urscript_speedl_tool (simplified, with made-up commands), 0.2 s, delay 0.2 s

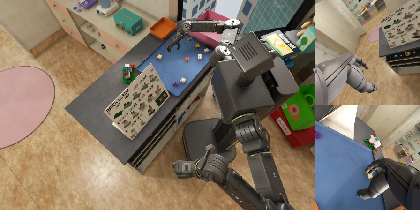R 67 1054 999, -1 100 1, -95 -1 -32, 54, tips 13 6 104, 19 72 105, 6 72 105, -9 34 56, -18 33 50. L 59 796 100, 0 100 0, 99 0 -11, 30, tips 13 -10 104, 12 -69 105, 5 -37 63, -8 -34 55, -17 -32 50. Base. Camera 1157, -5 89 45, 100 6 0

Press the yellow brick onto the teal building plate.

right: speedl(in_tool([-0.033, -0.283, 0.029, -0.01, 0.01, -0.18]), a=5)
right: rq_move(85)
right: set_thumb([0.000, 0.000, 0.000])
right: set_index([0.000, 0.000, 0.000])
right: set_middle([0.000, 0.000, 0.000])
right: set_ring([0.000, 0.000, 0.000])
right: set_little([0.000, 0.000, 0.000])
left: speedl(in_tool([0.000, 0.000, 0.000, 0.00, 0.00, 0.00]), a=5)
left: rq_move(159)
left: set_thumb([0.000, 0.000, 0.000])
left: set_index([0.000, 0.000, 0.000])
left: set_middle([0.000, 0.000, 0.000])
left: set_ring([0.000, 0.000, 0.000])
left: set_little([0.000, 0.000, 0.000])
set_base([0.000, 0.000, 0.00])
